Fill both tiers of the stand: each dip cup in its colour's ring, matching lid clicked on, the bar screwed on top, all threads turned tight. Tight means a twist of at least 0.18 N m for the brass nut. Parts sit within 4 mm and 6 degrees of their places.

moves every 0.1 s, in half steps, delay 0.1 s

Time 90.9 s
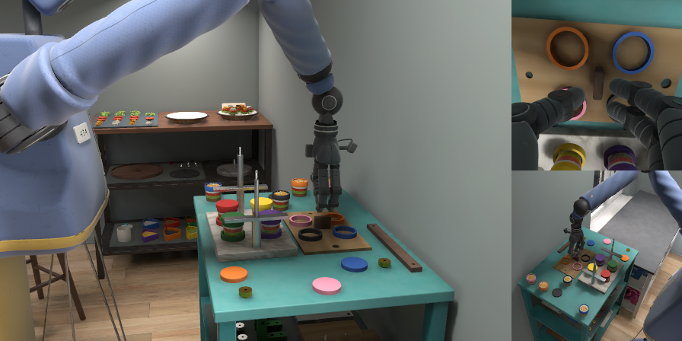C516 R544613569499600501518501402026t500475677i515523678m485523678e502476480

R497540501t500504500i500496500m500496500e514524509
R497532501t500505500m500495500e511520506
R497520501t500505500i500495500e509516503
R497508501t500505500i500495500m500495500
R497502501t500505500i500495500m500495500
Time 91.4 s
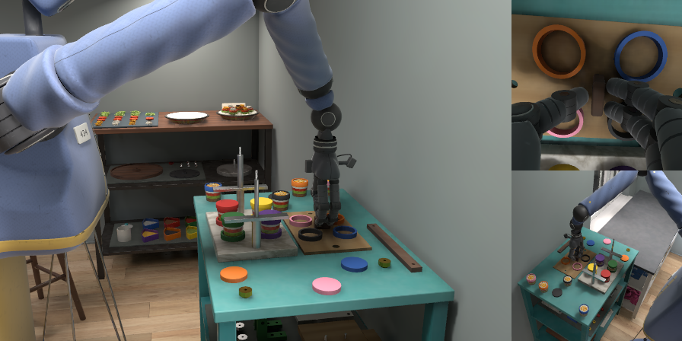C516 R544622569500600500518500402017t500480677i515519678m485519678e505479481

Rt500505500i500495500m500495500
Rt500505500i500501500m500501500
Rt500512495i500491496m500491496
Rt500523488i500481492m500481492
R497494501t500531481i500473487m500473487
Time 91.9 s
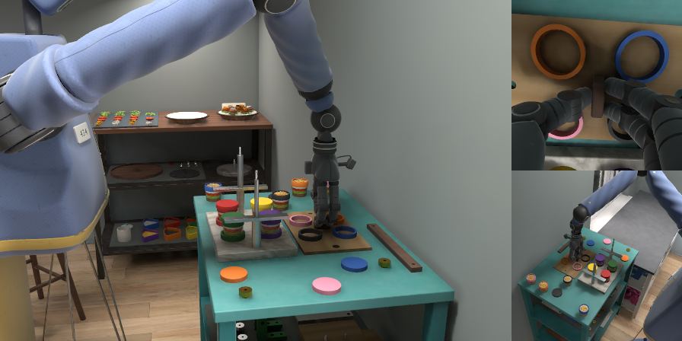C516 R544623569500600500518500402009t500485676i515516678m485516678e505479482

R497478501i500474488
R497456501t500530482i500473488m500473488
R491426501
R485402499
R482390498e462440483
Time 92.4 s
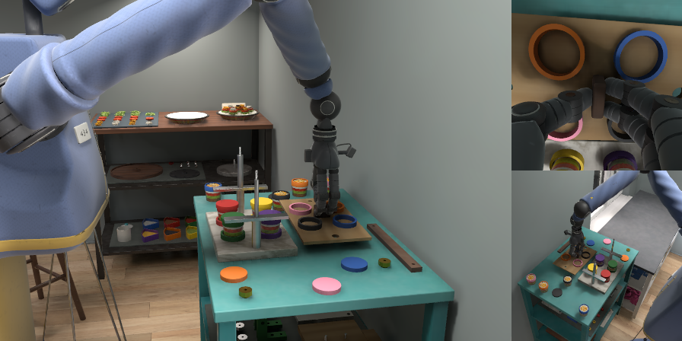C516 R543609568501600500518500402007t500486676i515516678m485516678e500472479

R480390497500504500500e459442484
R481406500499520502500e469458485
R485428499499536502500e481478487
R489442501500548500500e487488487
R489450501500554500500e492494487
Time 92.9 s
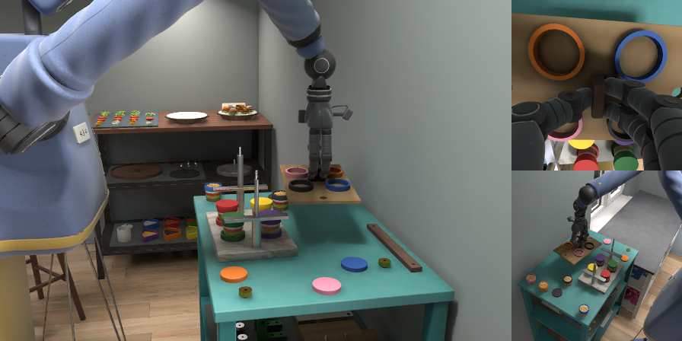C516 R539587567501600501494501400007t500486676i515516678m485516678e492461474

R487452500500556500500e493494489
R487456500500554500500e495496490
R485458499499554502500e496498492
R485458501499554502500e496498492
R485460499498556499500e495498490
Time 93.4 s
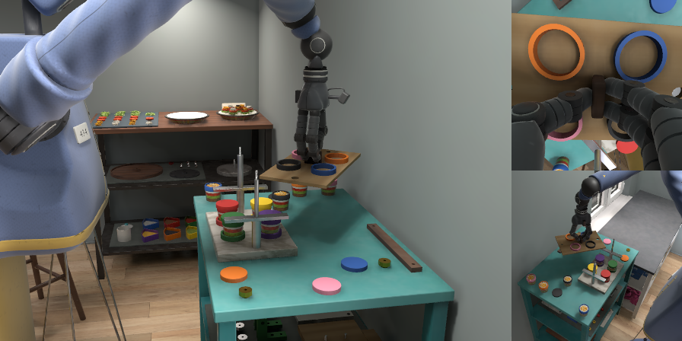C516 R536576567500600501446501416007t500486676i515516678m485516678e489459470

R484464499498556499500e495498490
R480466497500554500500e496500488
R477466499500554500500e494496487
R475468498500554500500e480476497
R473470497500554500500e475470498
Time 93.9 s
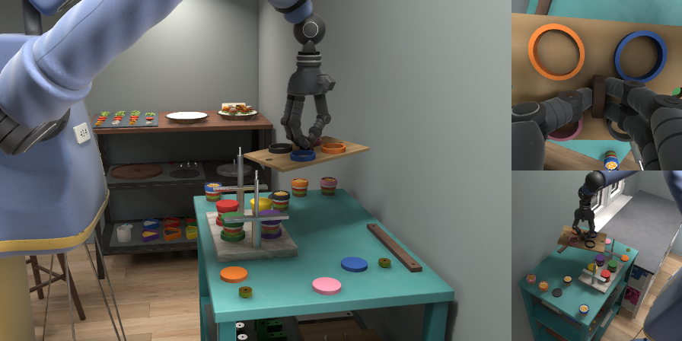C516 R531567566501600500411501454007t500486676i515516678m485516678e486456467

R469474498500556500500e486486491
R468478495500556500500e496502486
R468484493499554502500e492498487
R466486495499554502500e479480493
R463488496500554500500e482482492
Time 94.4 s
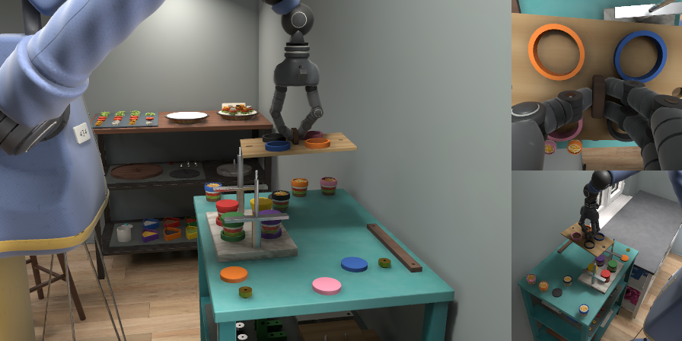C516 R523563564500600500400500504007t500486676i515516678m485516678e481451464

R461490495500554500500e493498485
R462496493500556500500e501510479
R464498494500556500500e503514480
R464498494500556500500e503514480
R460498495499554502500e503512480
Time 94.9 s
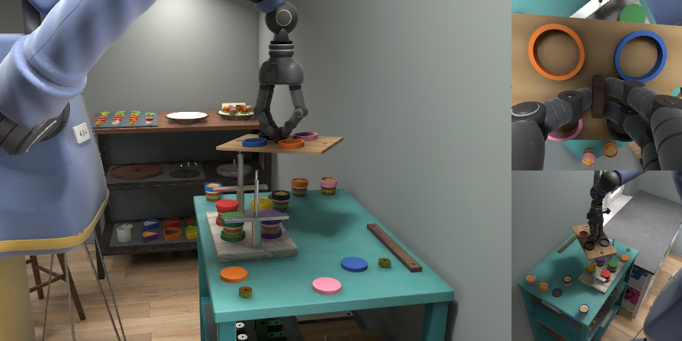C516 R514563562500600500415500552007t500486676i515516678m485516678e480452459

R458498494499554502500e495500484
R458498494500554500500e480482489
R458500494500554500500e481486487
R456500493500556500500e491500482
R456504492500554500500e499512478
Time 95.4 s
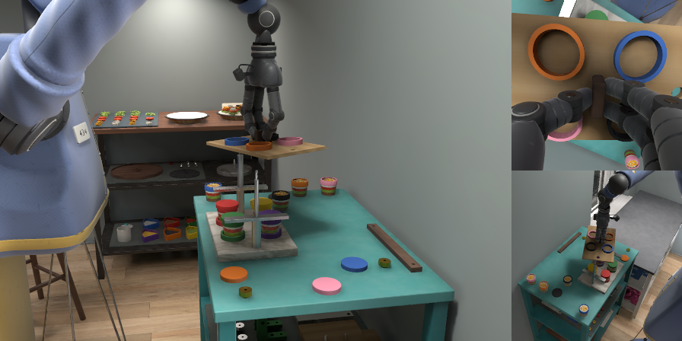C516 R502563560500600500452500587007t500486676i515516678m485516678e476450456

R458506492500548500500e501514479
R466506495499538502500e503512484
R473502497499526502500e502508488
R485498501500512500500e501506490
R493496502500504500500t500529484i500473487m500473487e503504492
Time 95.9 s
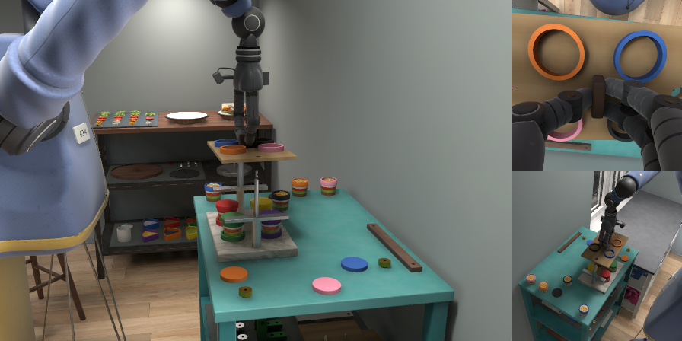C516 R495565558500600500480500598007t500486676i515516678m485516678e476452453

Re502504494
hold
R497500503502500501500
R499514502506500500500
R499532502510500501500
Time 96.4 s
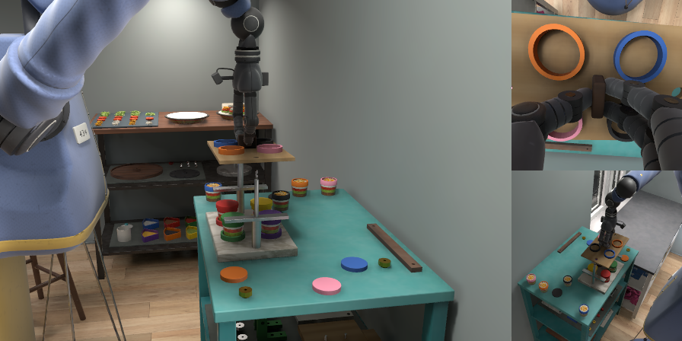C516 R495567558499600502480498598007t500486676i515516678m485516678e477453451

R500542500508500501500e520538473
R500542500504500501500e518530485
R497534503502500501500e515524493
R496524505e513518494
R497510503e506510494
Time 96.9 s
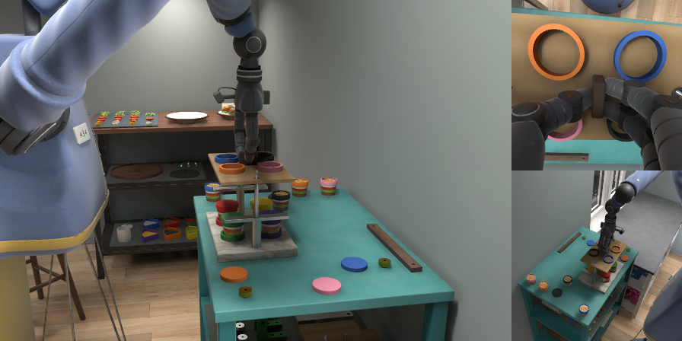C516 R495577558498600506481494598007t500486676i515516678m485516678e482460449

Re503506492
hold
R497496501
R497500501
R497514501
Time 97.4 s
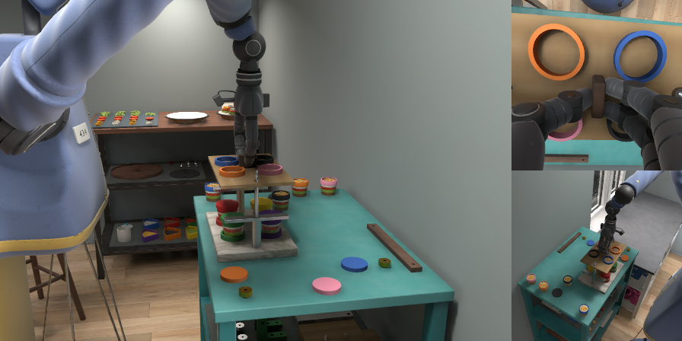C516 R495578558498600506481494598007t500486676i515516678m485516678e482461448

R497532503
R499548504e524528504
R499554502e524530504
R497554501e525532502
R497550501e523532501
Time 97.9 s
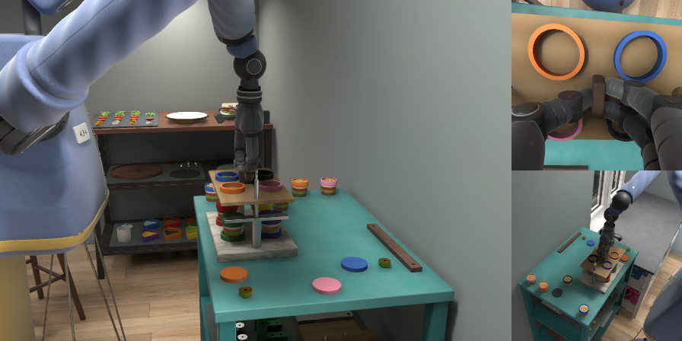C516 R495591558498600506481494598007t500486676i515516678m485516678e488468451

R497538501e519526500
R497522503
R497508503
hold
hold
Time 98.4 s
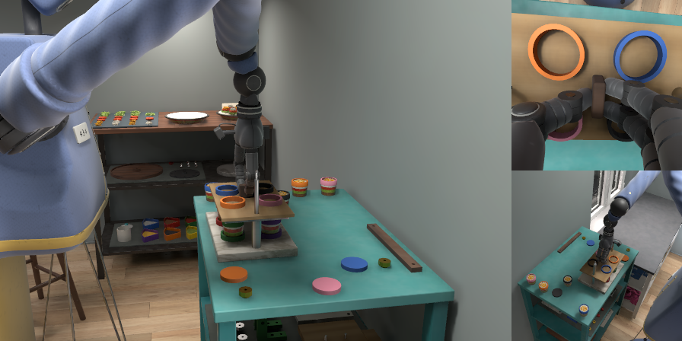C516 R495597558498600506481494598007t500486676i515516678m485516678e491471452

Rt500515493i500486494m500485494
R497498501t500499500i500499500m500499500
Rt500499500i500501500m500501500
Rt500498500i500503500m500503500
Rt500497500i500503500m500503500
Rt500491500i500508500m500508500
Rt500490500i500508500m500508500
Rt500493500i500505500m500505500
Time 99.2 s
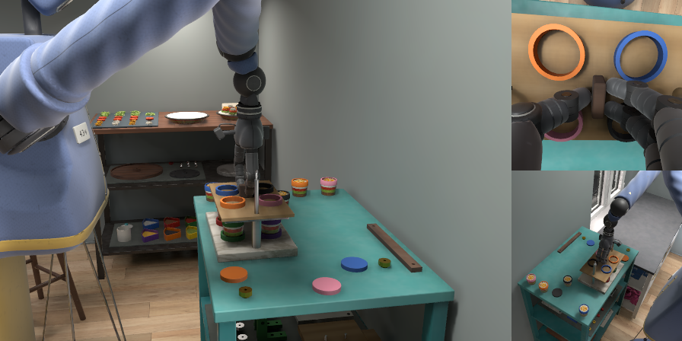C516 R495598558498600506481494598022t500478676i515522678m485522678e491471452

R497496501
R497484501t500491501i500508500m500508500
R499468504500498500500t500483501i500516500m500517500
R517460518500494500500t500484500i500515500
R538458536500488500500i500510500e497480527
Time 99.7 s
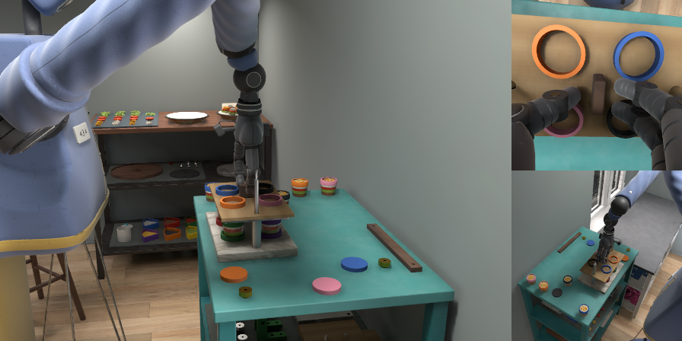C516 R496593558498600506479494598051t500462677i515536678m485536678e490469452

R558468554498480499500e508480551
R569478564498472499500e517486567
R570484566499468497500
R565486564499466497500
R549498567497466497500
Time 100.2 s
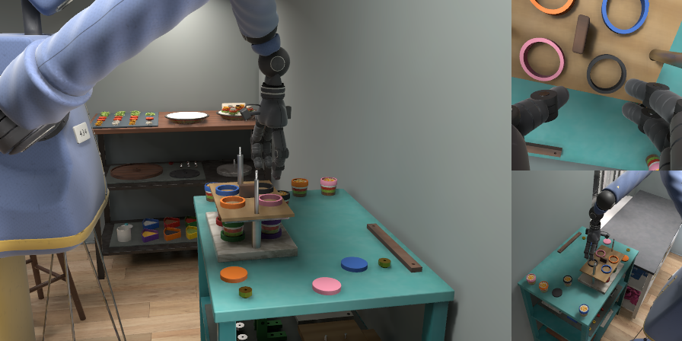C516 R513587573497600505458495590064t500456676i515542678m485542678e493464470

R532512574497466497500e518500589
R516528577499464497500e521508587
R506542576499464496500e523516582
R498552573499466496500e525524582
R494558574499466497500e522528584
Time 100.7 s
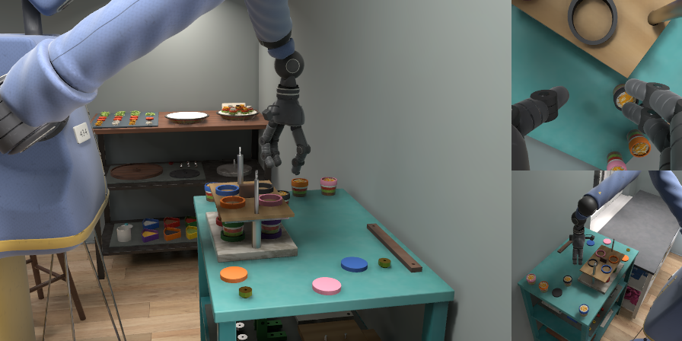C516 R520594592498600501431497572064t500456676i515542678m485542678e499466494

R492558573501468498500e521530581
R493554570501472496500
R495542553501480496500
R494530536501486498500
R495514520
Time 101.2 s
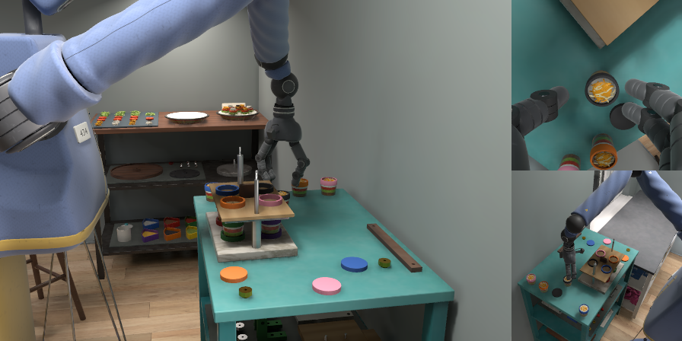C516 R519608609499600500415499553064t500456676i515542678m485542678e502473512

hold
hold
hold
R497514501
R499530502
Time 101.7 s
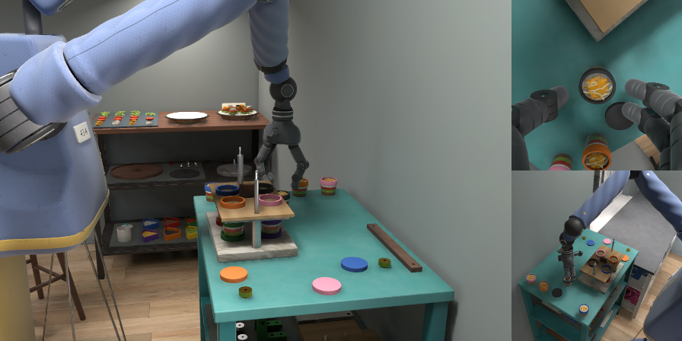C516 R518610611499600501414499551064t500456676i515542678m485542678e503474513

R499538502
R497536503501500498500t500504500i500496500m500495500
R497530503t500505500i500495500e507518511
R497520501t500505500i500495500m500495500e503512510
R497508501t500505500i500495500m500494500e503508503
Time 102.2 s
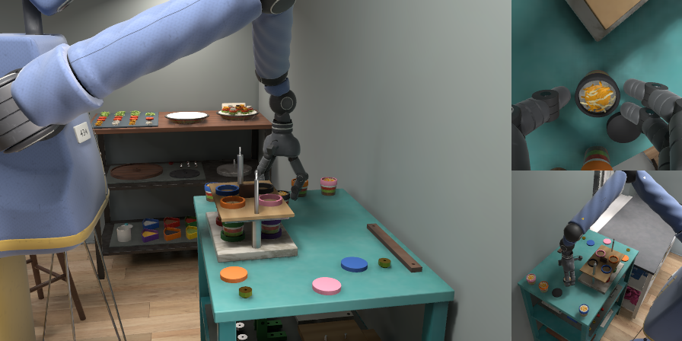C516 R518619611500600501414499551057t500459677i515539678m485539678e505479515

Rt500505500i500495500m500494500e504508501
Rt500505500i500494500m500494500
Rt500505500i500495500m500494500
Rt500499500i500495500m500499500
Rt500502499i500498499m500497499
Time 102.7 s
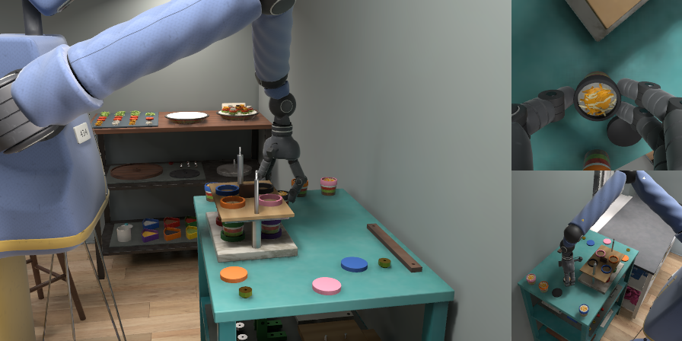C516 R518620611500600501414499551046t500464677i515532679m485533679e505479515

R497494501t500506498i500496498m500495498
R497482501t500511497i500495498m500493498
R499464497500498500500
R502442488498494499500i500495499
R505424474498490499500i500494499
